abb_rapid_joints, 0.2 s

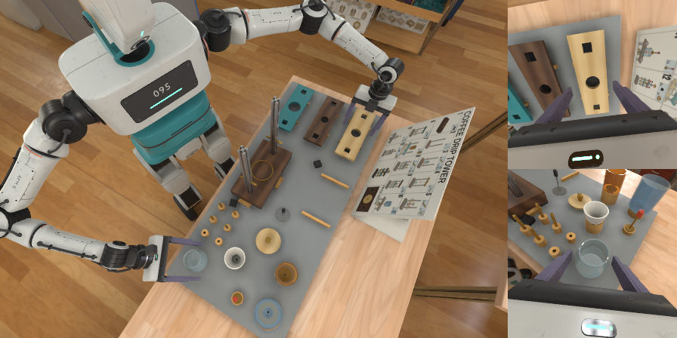R joints 18 68 -43 112 77 -34 -23, 463 -223 52, 45 54 -71, 77 -64 0, 98. L joints 72 71 -83 62 -81 77 -80, 468 554 83, 5 -15 -99, 94 35 0, 100. Torso joints 388. Base. Camera 668 -91 970, -34 22 -91, 64 77 -5
T_ROB_R: MoveAbsJ [17.7,67.6,-43.4,111.6,77.2,-34.5,-23.4], vmax, fine, tool0;
T_ROB_R: g_MoveTo 97.7;
T_ROB_L: MoveAbsJ [72.2,70.5,-82.9,61.9,-81.5,77.1,-80.4], vmax, fine, tool0;
T_ROB_L: g_MoveTo 99.5;
Set_torso [388.3];
Set_base [0.0,0.0,0.0];

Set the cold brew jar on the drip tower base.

T_ROB_R: g_MoveTo 57.7;
